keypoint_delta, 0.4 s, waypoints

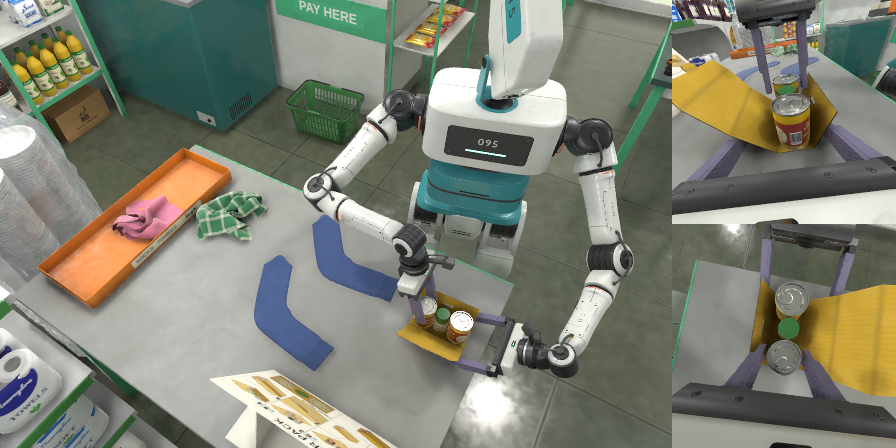R 196 1109 638, 23 96 -14, -50 0 -87, 66. L 273 1150 576, -79 41 45, 50 0 87, 128. Base. Camera 1172, -3 76 65, 100 4 0

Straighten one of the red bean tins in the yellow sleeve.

R498469499496499488508499509 L500500500498500496502500504 B500500500
